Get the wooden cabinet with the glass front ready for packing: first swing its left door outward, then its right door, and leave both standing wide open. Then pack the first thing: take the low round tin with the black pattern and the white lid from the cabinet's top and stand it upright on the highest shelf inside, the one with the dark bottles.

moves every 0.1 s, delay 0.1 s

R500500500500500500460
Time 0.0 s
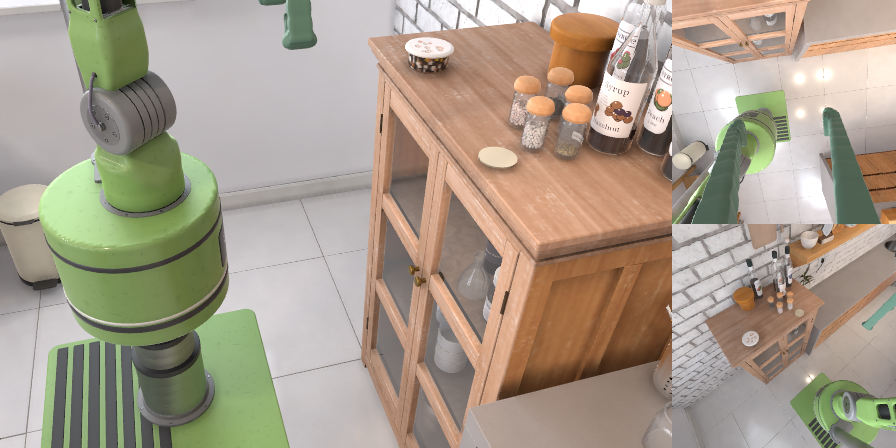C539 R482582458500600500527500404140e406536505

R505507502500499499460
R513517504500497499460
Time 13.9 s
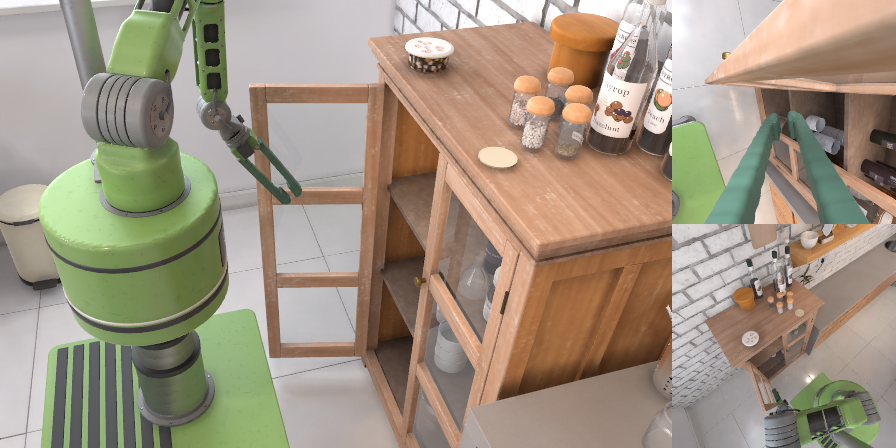C539 R478755598557582508579443521014e432590593

R548485477498509493500
R548484477498509493500
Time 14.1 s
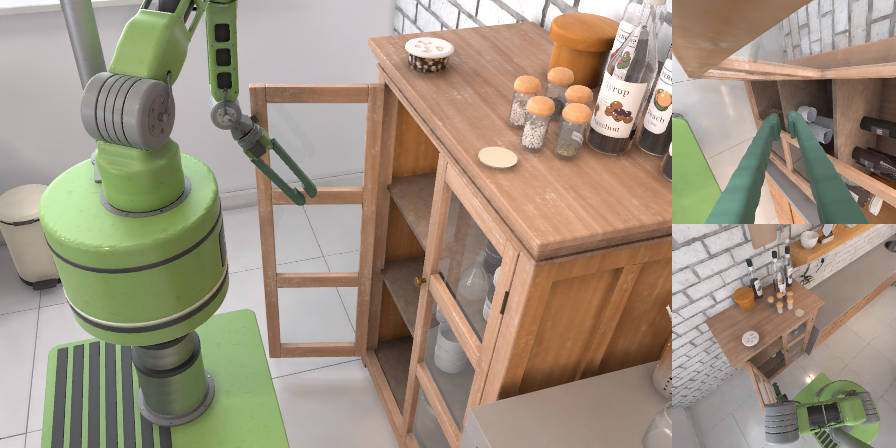C539 R489751593561580503578440517014e438589590

R548484476498509493500
R548484476498509493500
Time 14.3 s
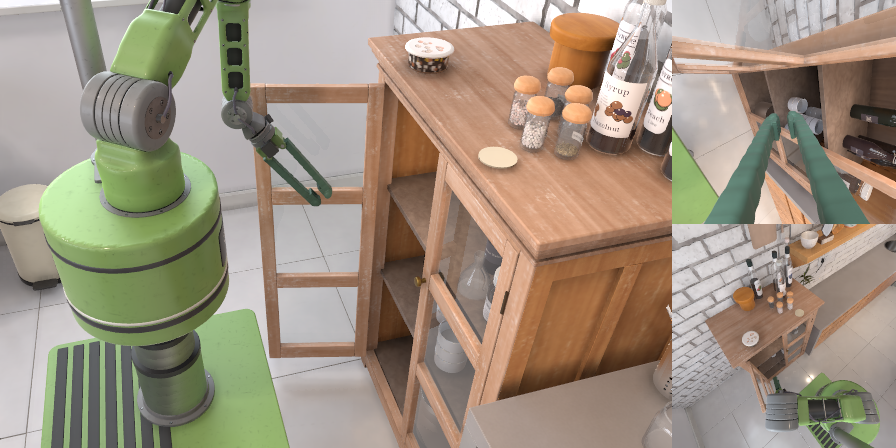C539 R499748587564577498576437513014e445588586

R548484476498509493500
R548484476497509493500
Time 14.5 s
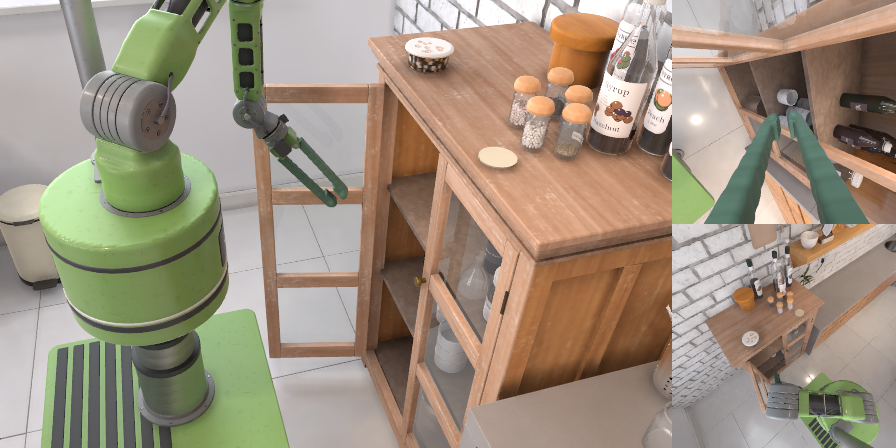C539 R510744581567574492574434508014e451587582

R547484477497509493500
R546484477498509493500
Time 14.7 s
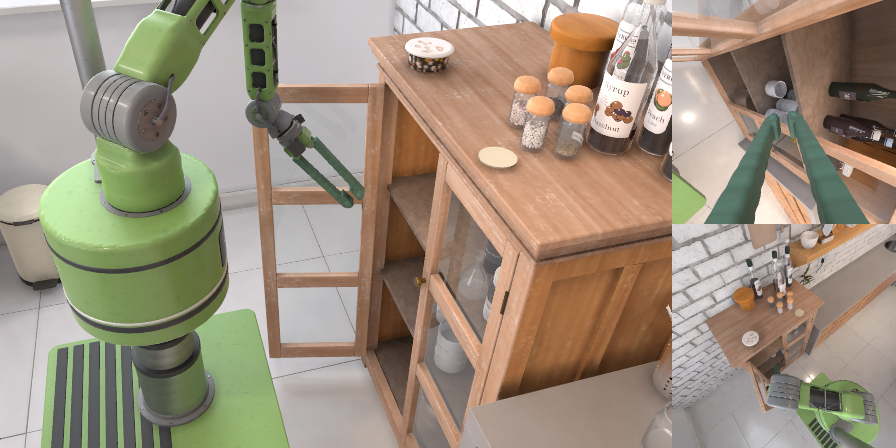C539 R518742577569571488572431506014e454587581

R547484476498509493500
R547484475498509493500
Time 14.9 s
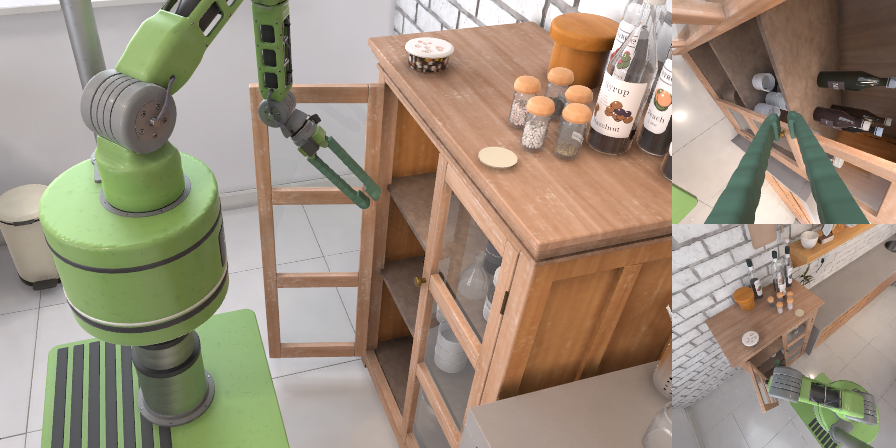C539 R528738572571568482569428502014e459586577

R547484476498509493500
R546483476498508493500
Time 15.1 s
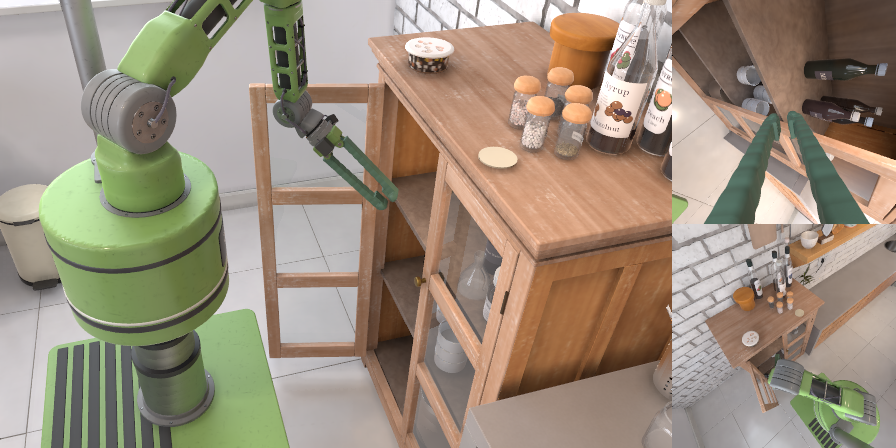C539 R538735566572565476566425498014e465587573

R546483475498508493500
R546483476498508493500
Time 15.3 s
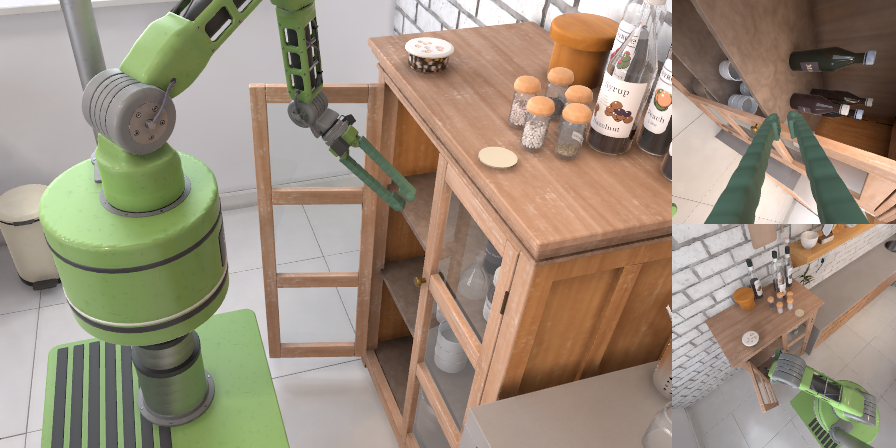C539 R548731560574561470563422496014e469587569

R545483476498509493500
R542484477499508494500
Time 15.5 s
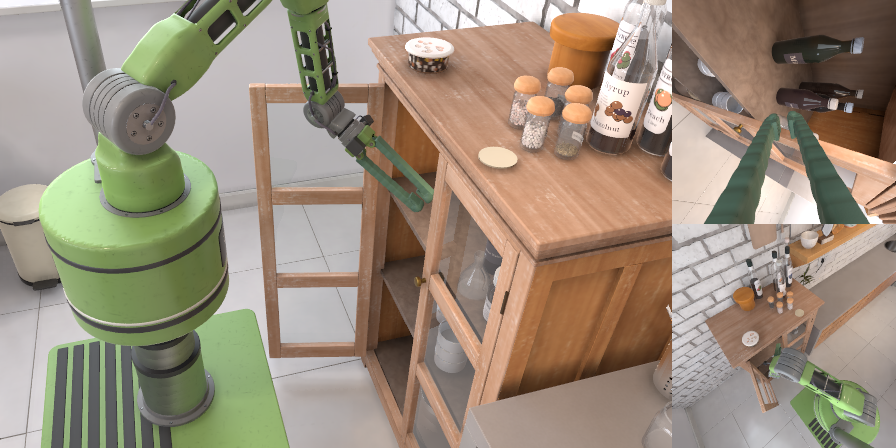C539 R558727555574557464559419493014e474588565

R539486479499507494500
R531489483499505495500
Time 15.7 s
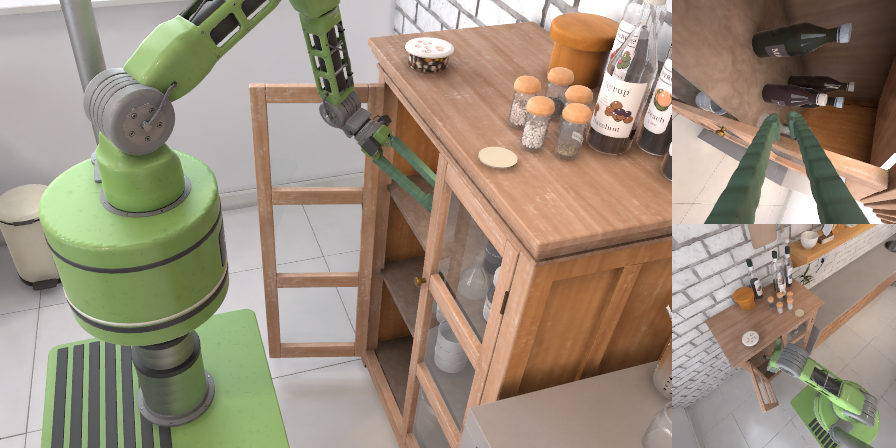C539 R570723548574553458554416489014e479590561

R521492488499503497500
R511495494499502498500
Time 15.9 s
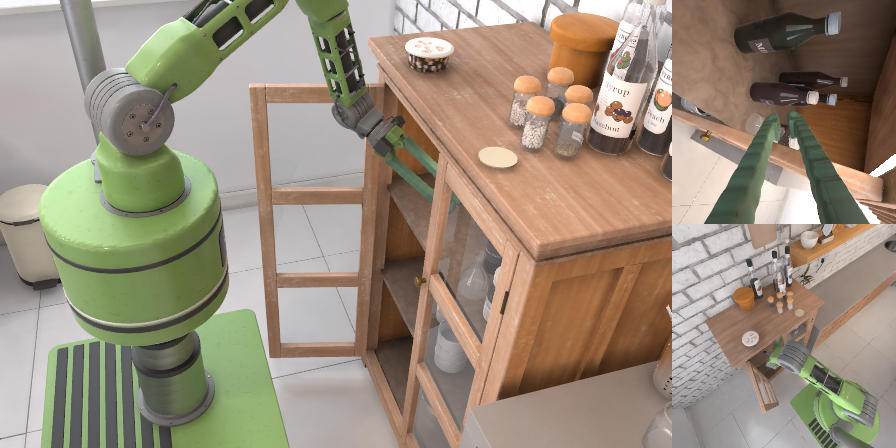C539 R574721545574551456552415488014e481591559

R503498498
hold
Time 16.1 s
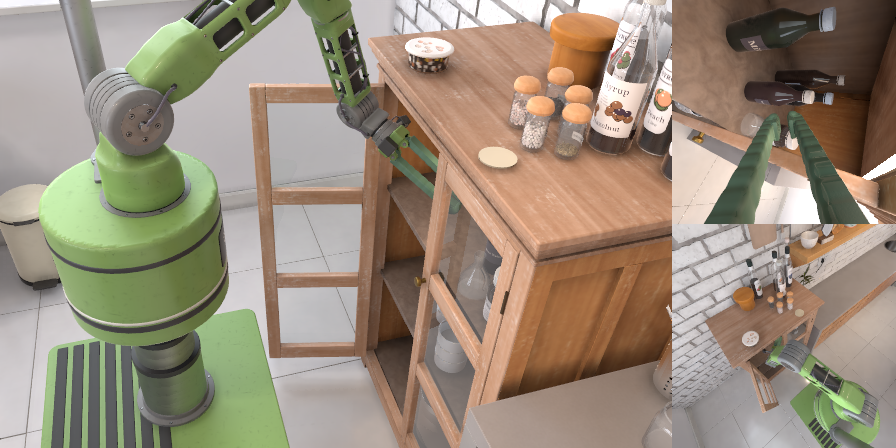C539 R575721545574550455551415488014e482591559

hold
hold
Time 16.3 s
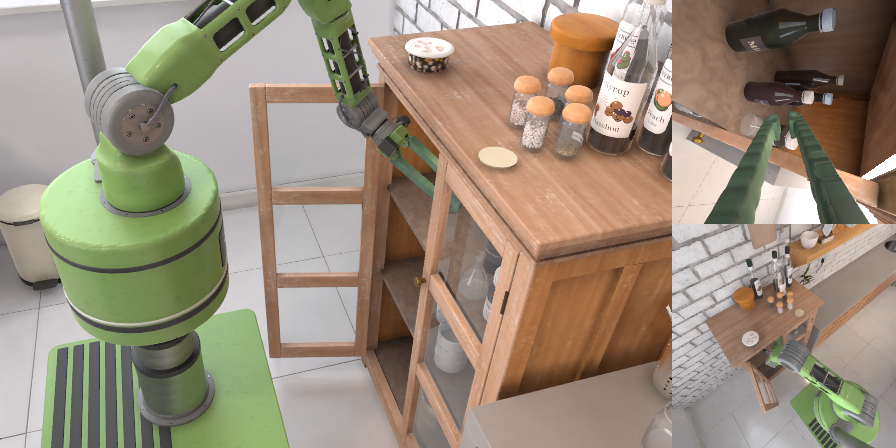C539 R575721545574550455551415489014e482591559

hold
R502502497500501500500
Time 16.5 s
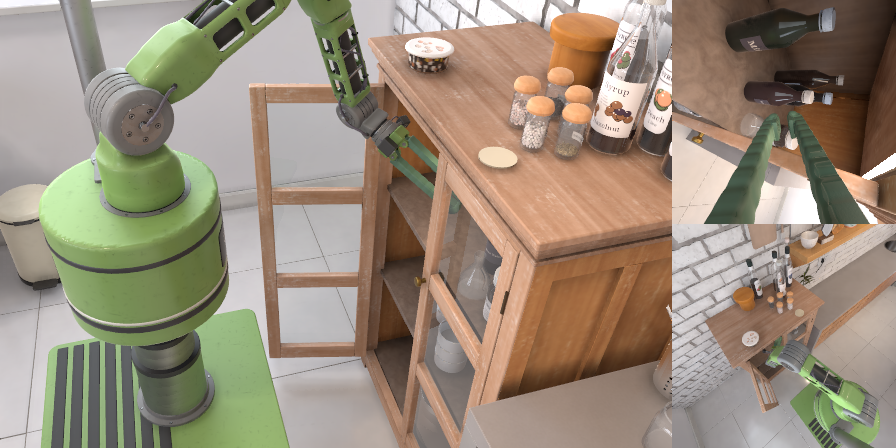C539 R575721545574550455551415489014e482591559

R503504494500503499500
R499507492500505499500
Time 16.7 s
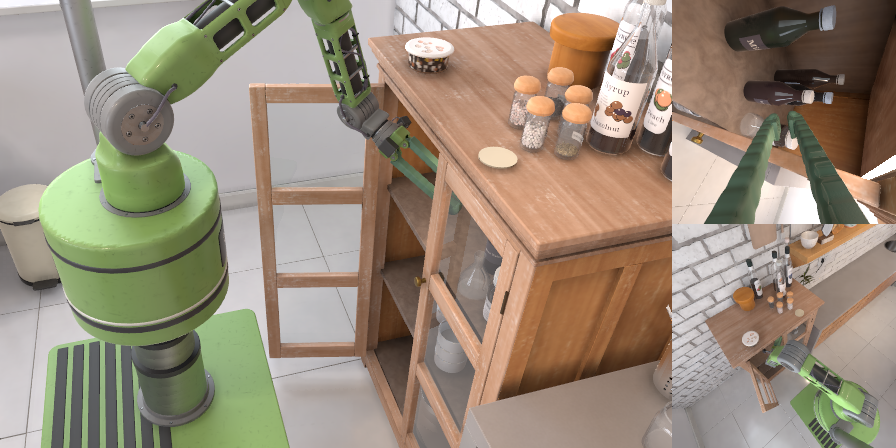C539 R576722543573550453550414487014e483593559

R491508492499505500500
R483506493499505500500
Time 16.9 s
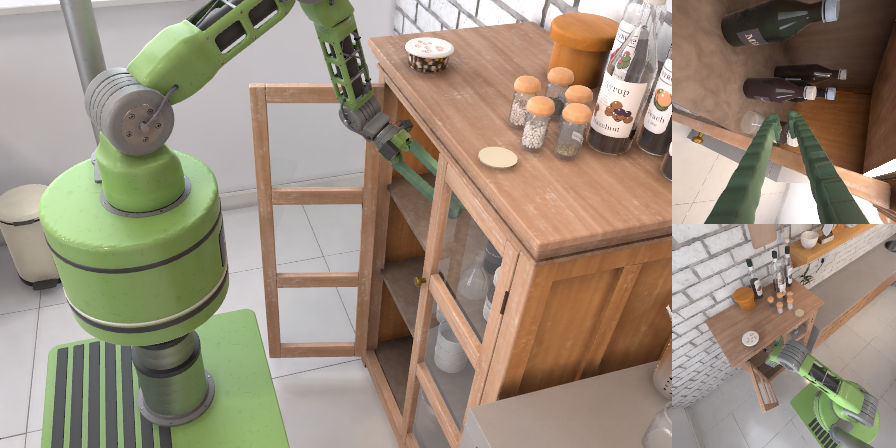C539 R574723542571549450550414486013e483594560

R475507492499505501500
R466508487499504502500
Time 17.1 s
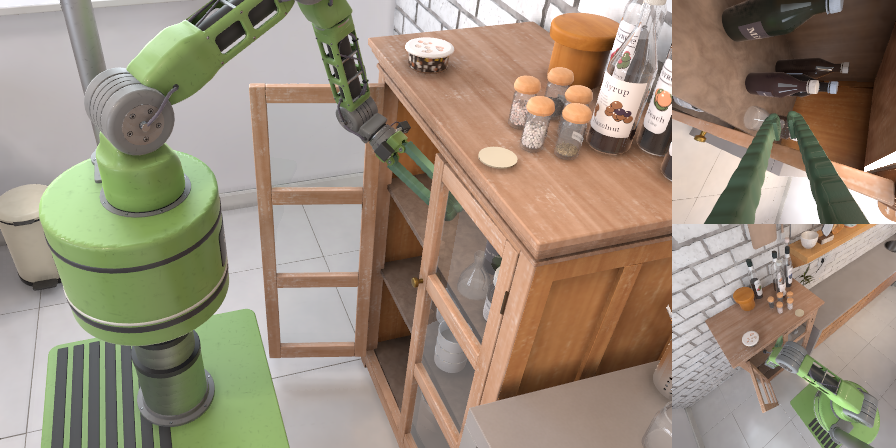C539 R571724541570549448549414485013e482595560

R461507483498504501500
R456506480498505501500
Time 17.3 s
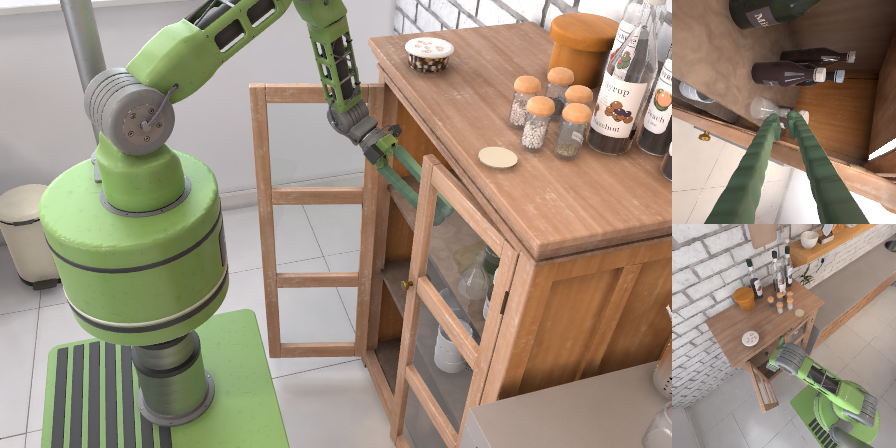C539 R561726537567550445550415484014e480594563

R452506479499505502500
R451505476499505502500
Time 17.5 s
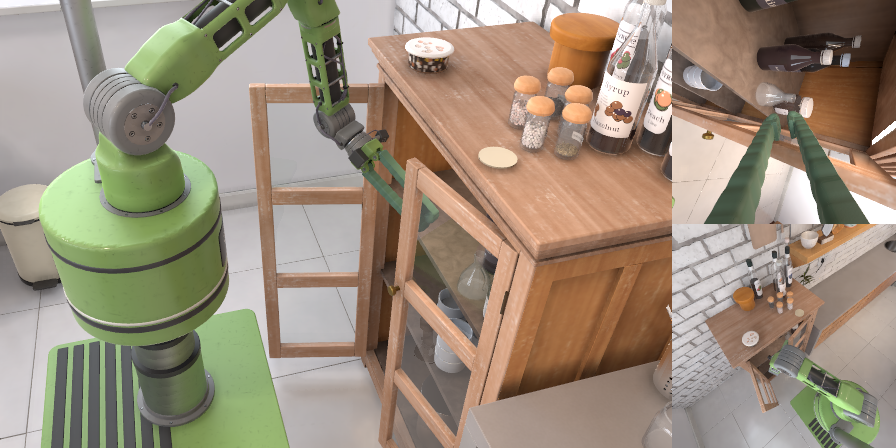C539 R550728533565550442550415483014e478593565

R452505472498505503500
R455506469498505503500
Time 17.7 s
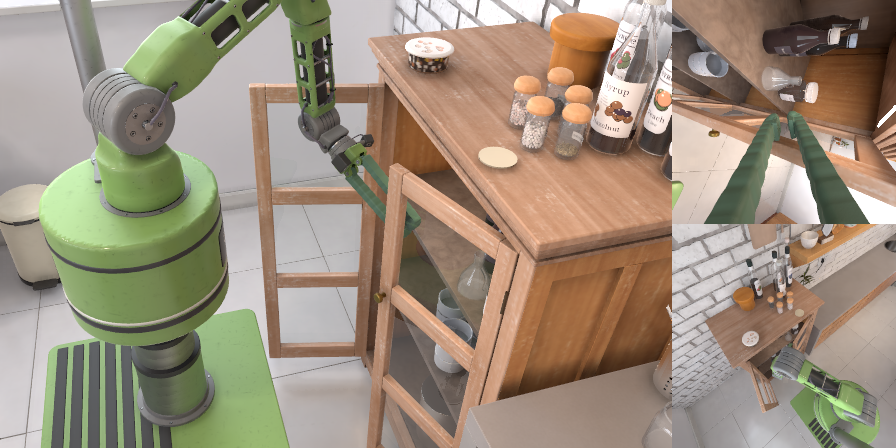C539 R542728528563550441551416482014e477592565

R457506466498505503500
R459506463498505503500
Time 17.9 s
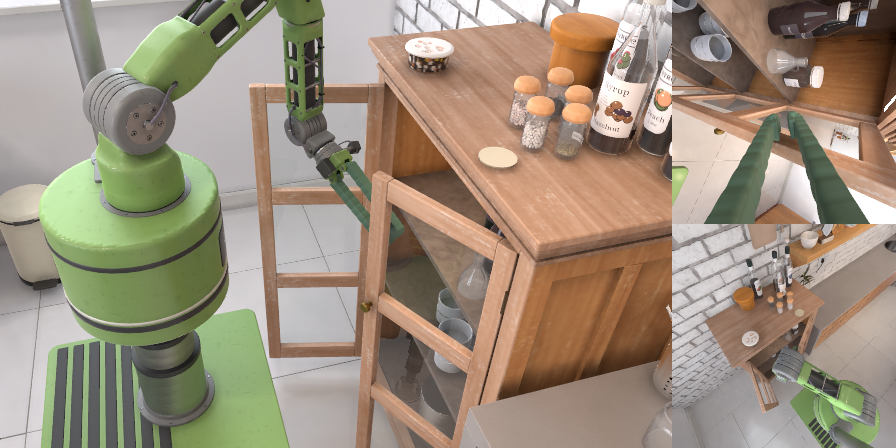C539 R529730520559551438552417482014e475592567

R462505460498505502500
R465505457497506502500
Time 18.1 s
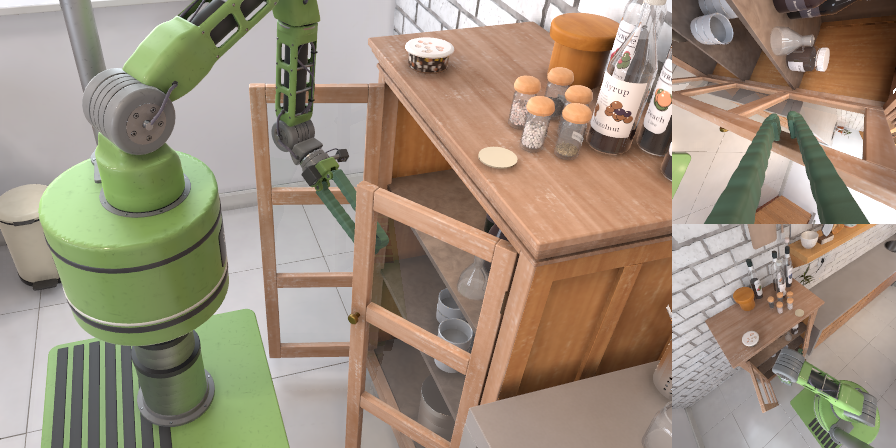C539 R521731511557551435553417481014e476592567

R468505455497506503500
R471504453497506503500
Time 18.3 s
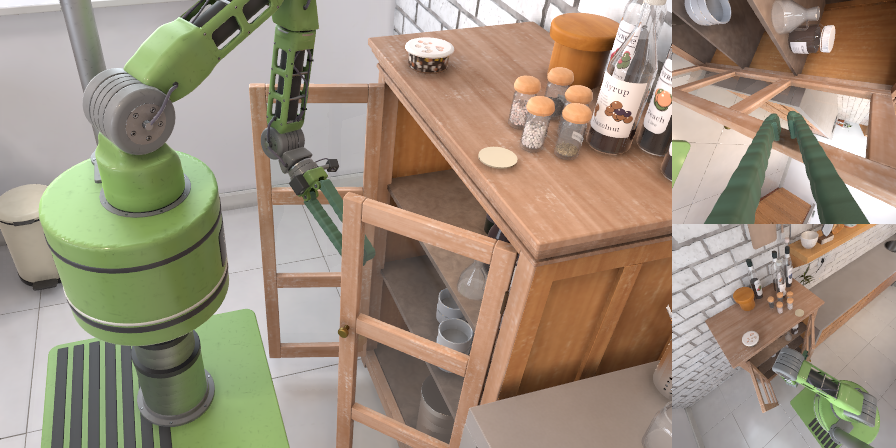C539 R513732502553551432553418481014e478595566

R474504451498506503500
R478504451498505503500
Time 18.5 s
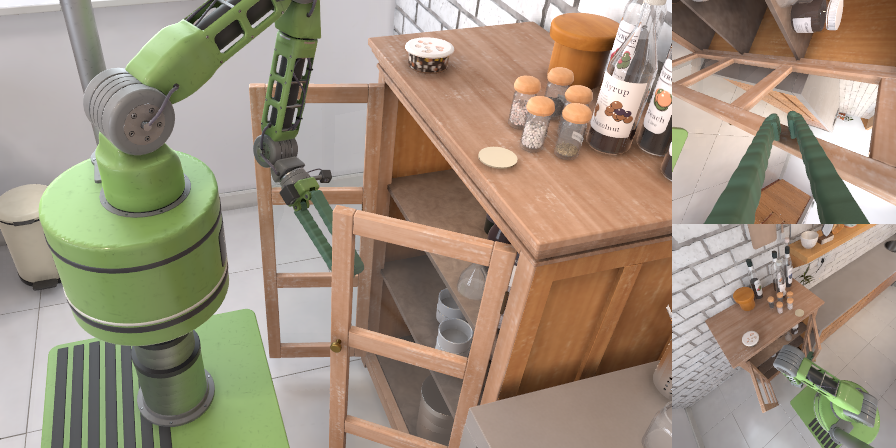C539 R507733491549551429554419480014e483597562

R483503453497505502500
R486503455497505502500
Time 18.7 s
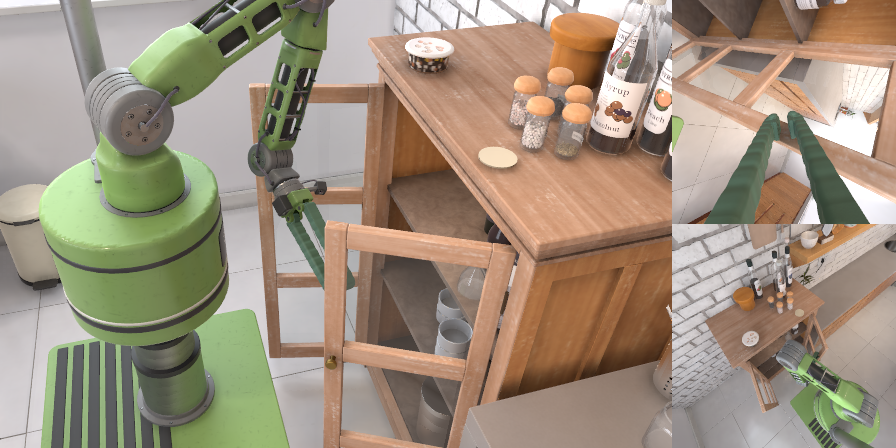C539 R504733483547551428555419479014e485598559

R490502457498504502500
R493502460498504501500
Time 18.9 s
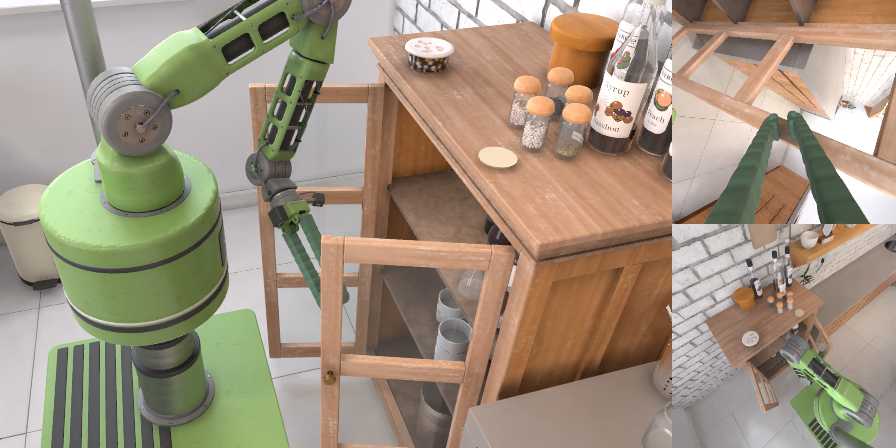C539 R501734471543550425556420479014e494602548

R495502464498504501500
R498501469
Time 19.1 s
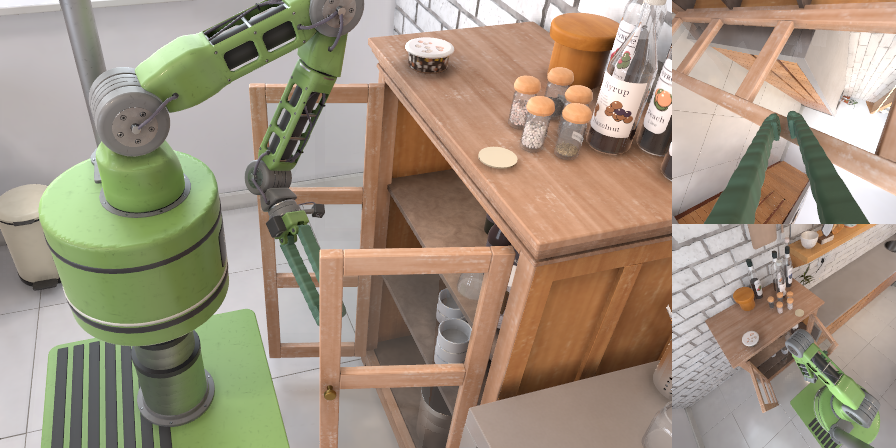C539 R499735463540549423556420478014e499604539

R499501471499502500500
R500501475499502500500
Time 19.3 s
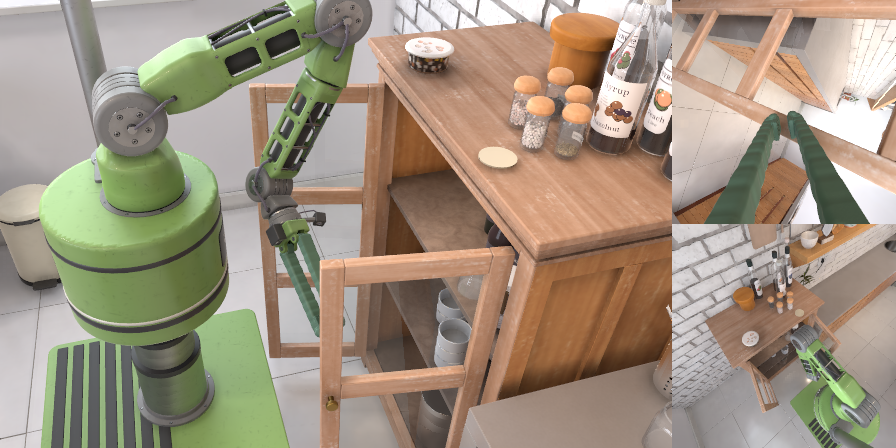C539 R499735456539549422556420477014e502605531

R501501480
R502500484499501500500
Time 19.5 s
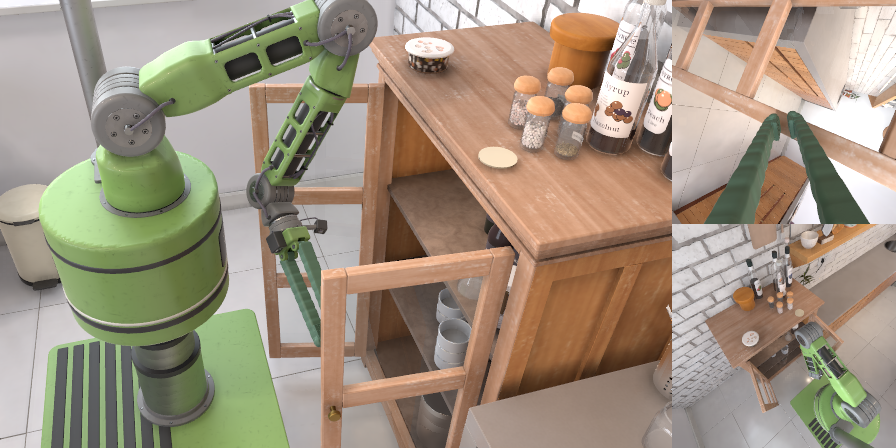C539 R499735453538549422556420477014e503605527

R501500486
R501500490
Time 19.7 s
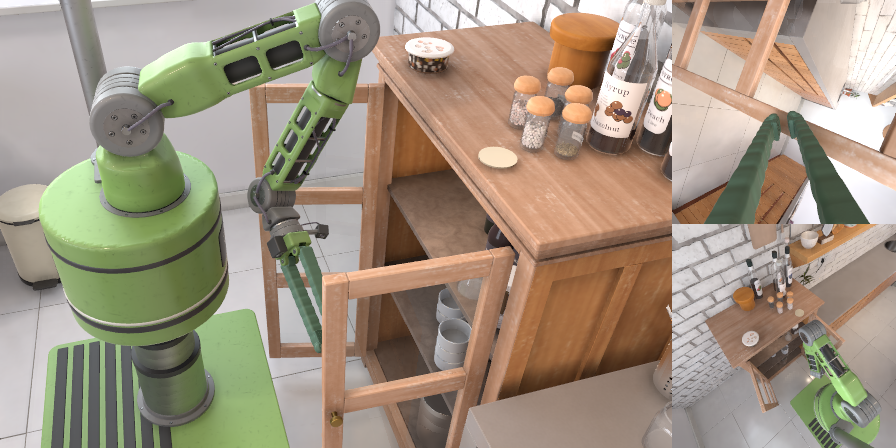C539 R499735449537549421556420477014e504606520

R500500494
R500500497
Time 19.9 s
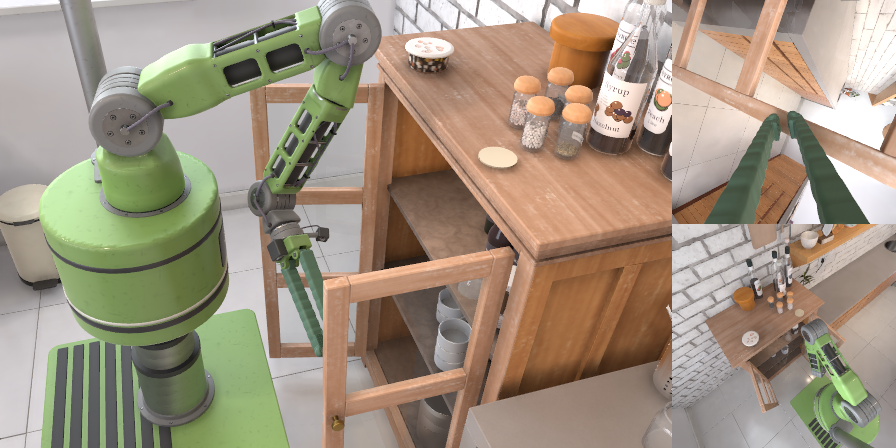C539 R499735447537549421556420477014e505606518

hold
R500500500
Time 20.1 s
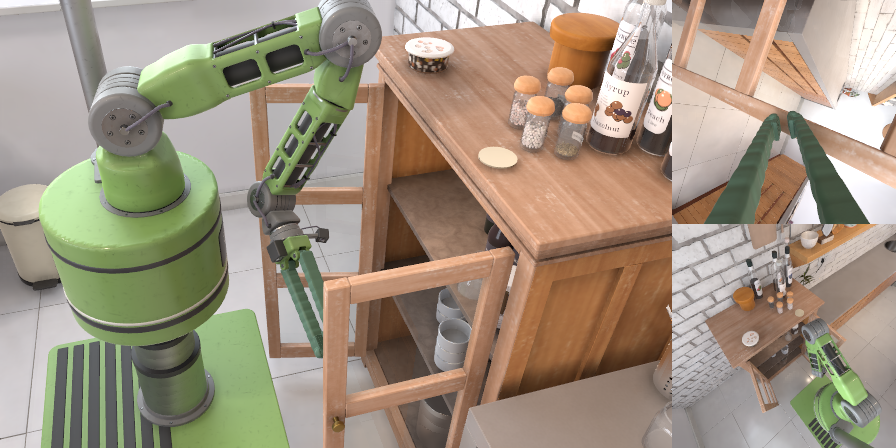C539 R499735447538549421556420477014e505606517

hold
R501499502
R505495511502501499500
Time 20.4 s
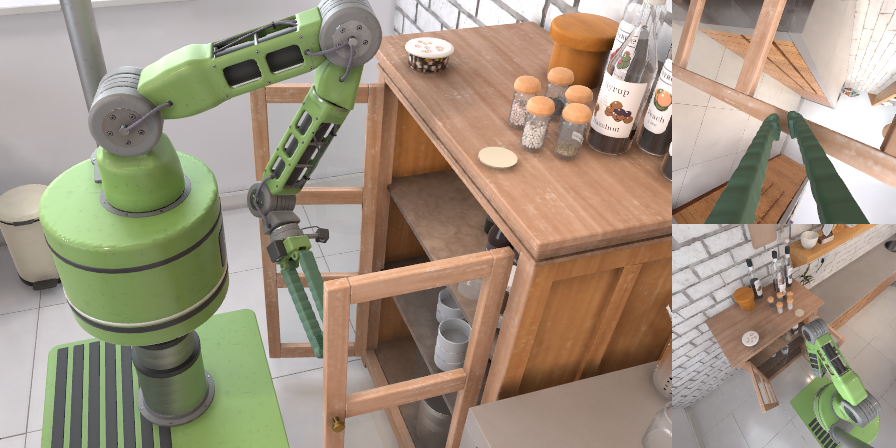C539 R499735447538548421556420477014e505606517

R511489523505502498500
R515483535507502497500
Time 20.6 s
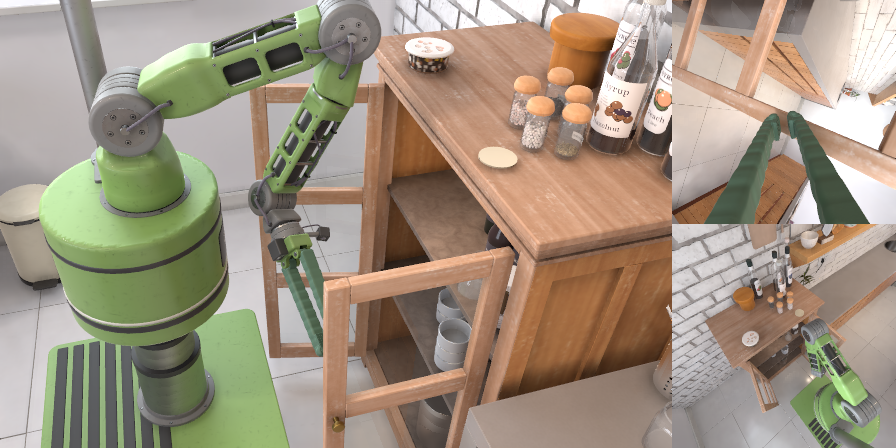C539 R501734450537550422554420475014e502600522

R517479543509503496540
R517476546511503495540
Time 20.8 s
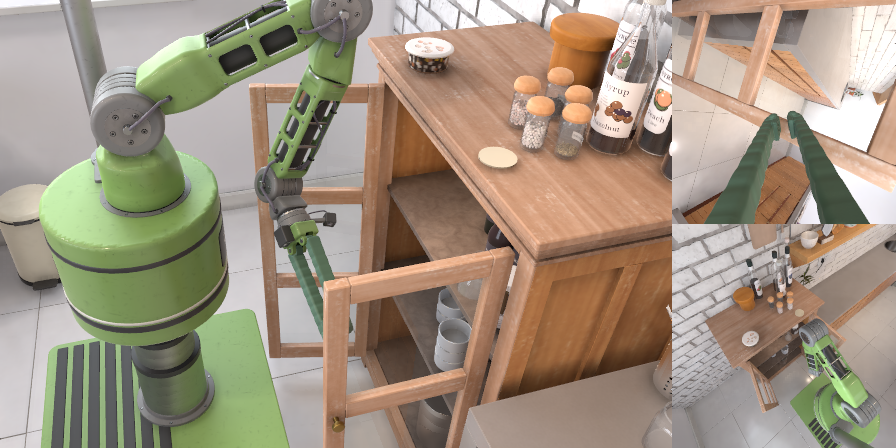C539 R505730458538553424552420470014e495589529

R517475547512502495540
R515475546512501495540
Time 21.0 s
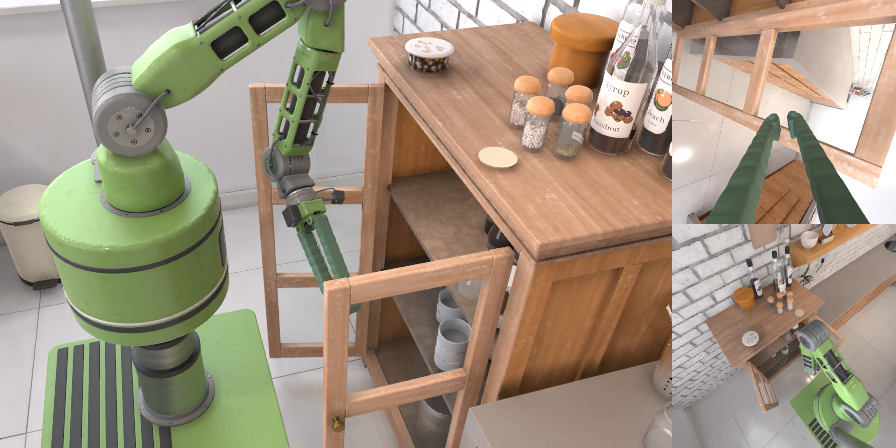C539 R509724469538558428548421462014e486578533

R514474546512501494540
R512472546512501494540
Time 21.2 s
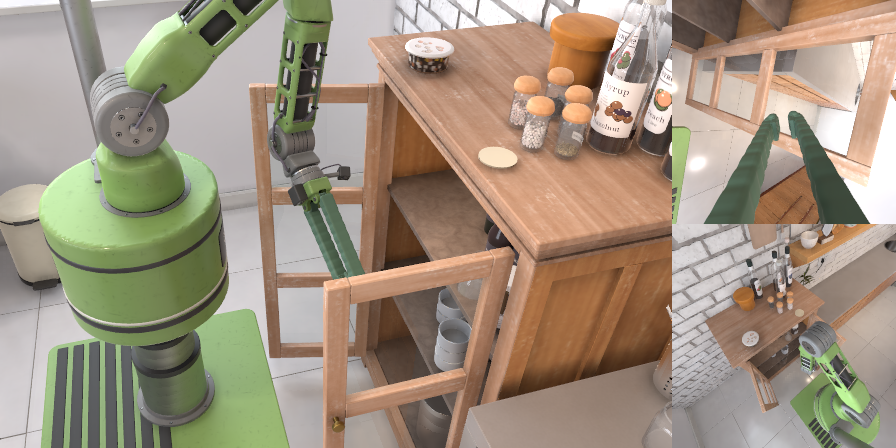C539 R511720476540561432545422456020e481573534

R510471546512500494540
R509471545512500494540
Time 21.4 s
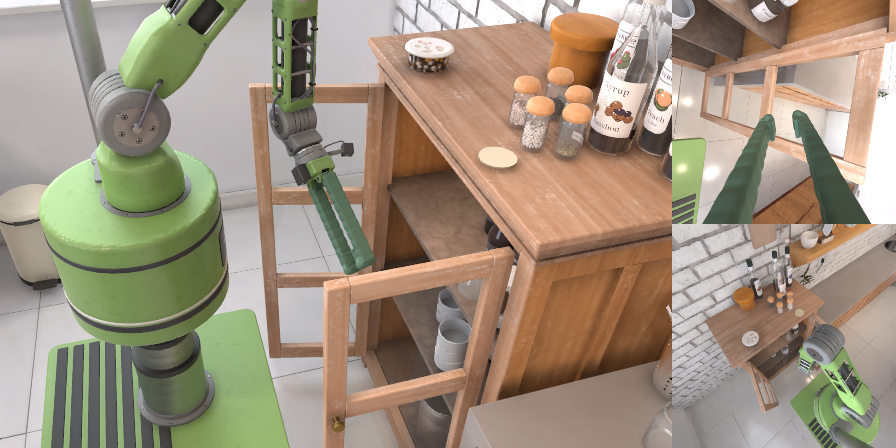C539 R515712489543566438540425447041e466560535

R509470545513500494540
R509470546513499494540
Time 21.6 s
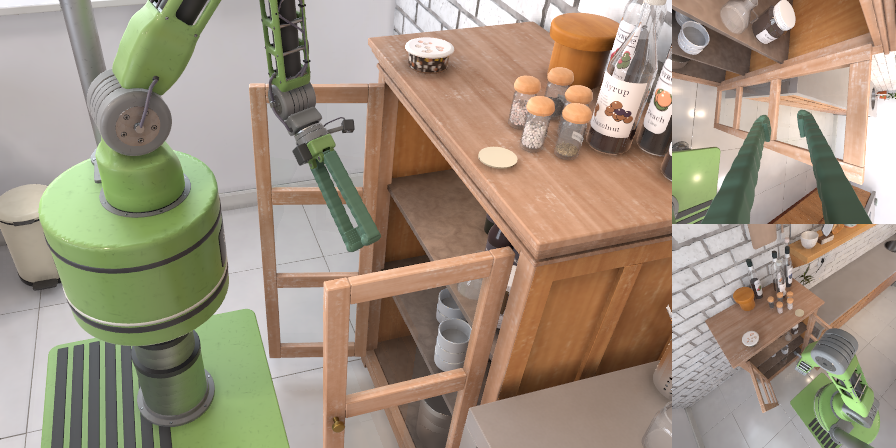C539 R516707497546568443537427442055e461556534

R508469545513499494540
R508469545513499495540
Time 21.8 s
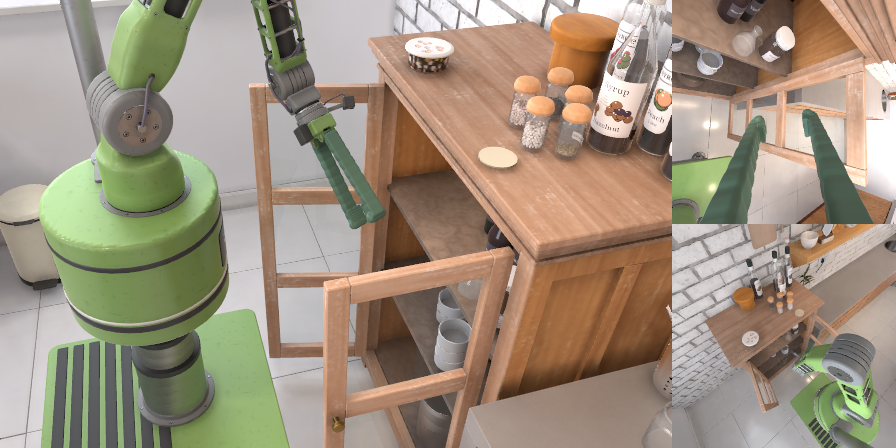C539 R518700507549571450534431436073e451550532

R508469545513499495540
R507468544514500494540
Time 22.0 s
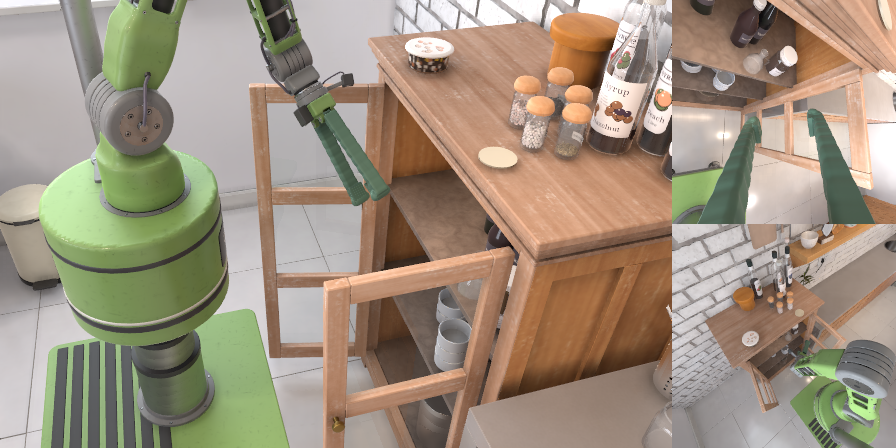C539 R521692519554574459531438428095e439544527

R507468545514500494540
R507468544513499495500
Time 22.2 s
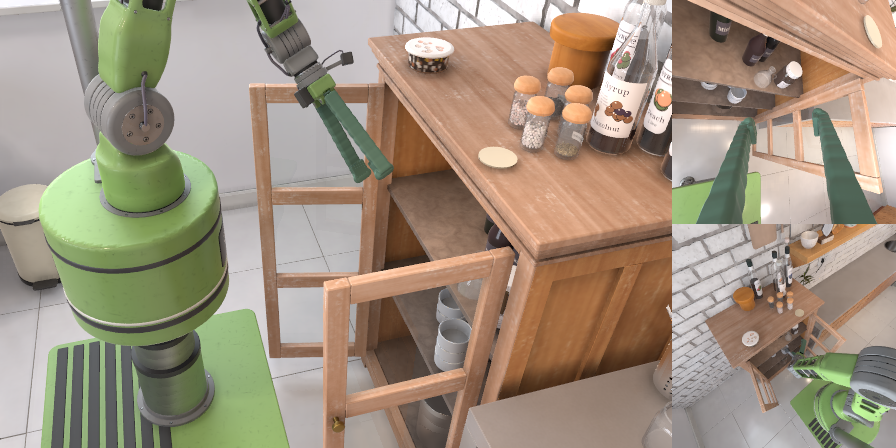C539 R522685529557575467528444422113e432541524

R507467545513499495500
R506467544513499495500
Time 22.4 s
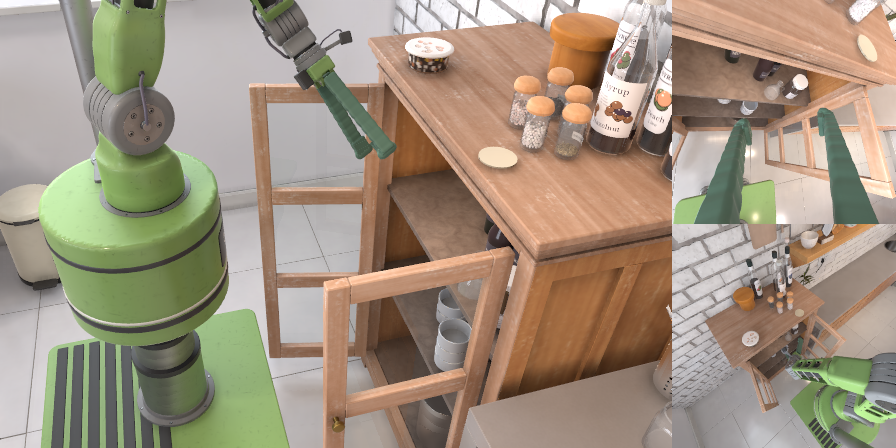C539 R524677539560575474526451417131e426539521

R506467544513499495500
R507466544513499495500
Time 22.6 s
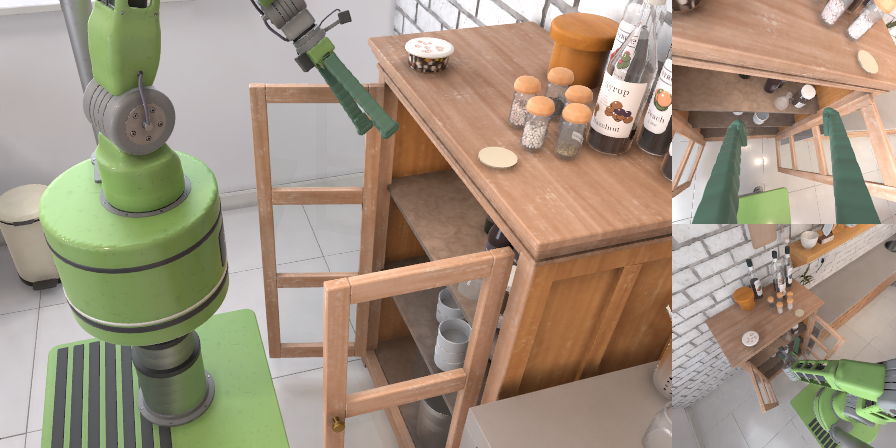C539 R525670549564575482524458413140e422538519

R507466544513499496500
R507466543514499496500
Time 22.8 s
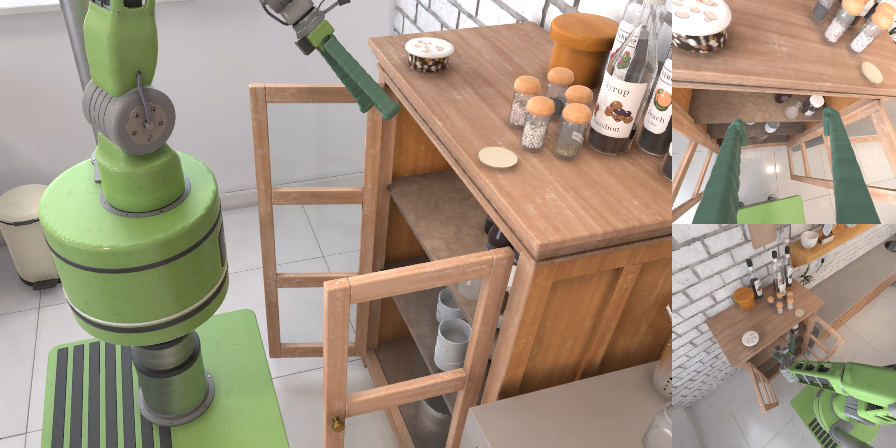C539 R527662559566574489523466409140e419538517

R507466543514499496500
R507466544513499496500
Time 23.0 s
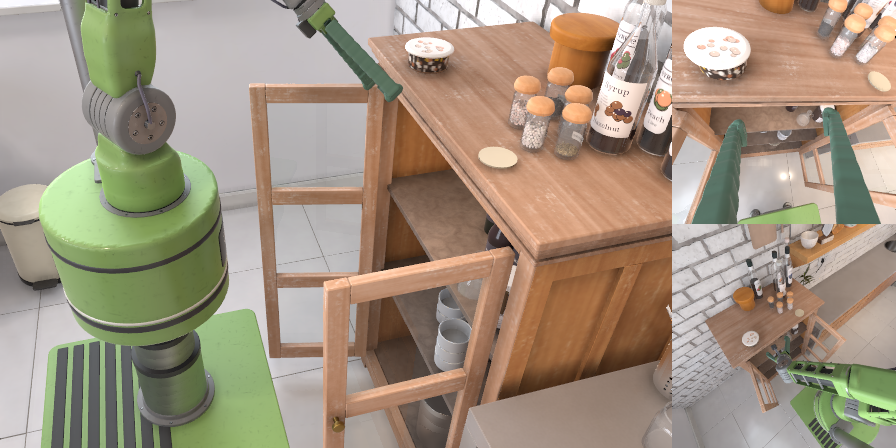C539 R529655568569573497523475406140e417537515

R508467544513498496500
R510468545513499496500
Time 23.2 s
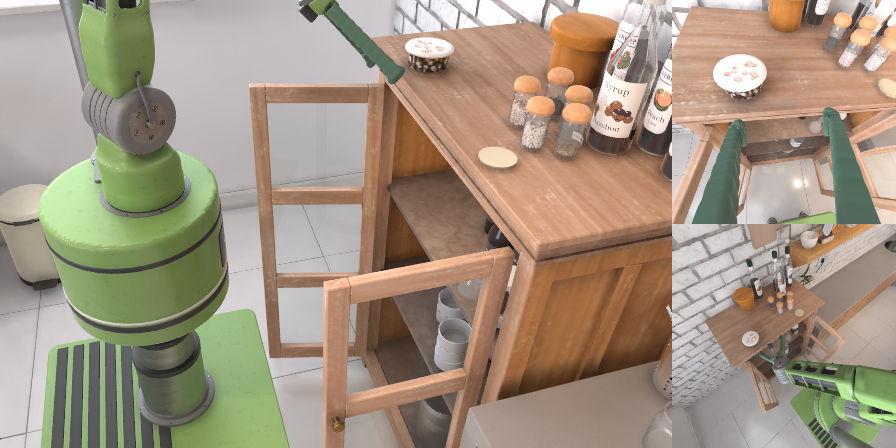C539 R531647578571571504522483404140e417537515

R512470543513499496500
R515480537510500497500
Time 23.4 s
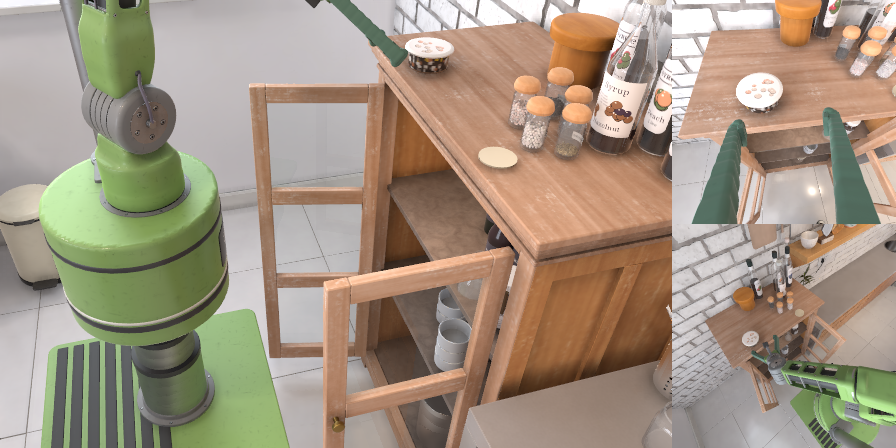C539 R533640588573568511522492403140e417537516

R517491528508500498500
R519503519505500498500
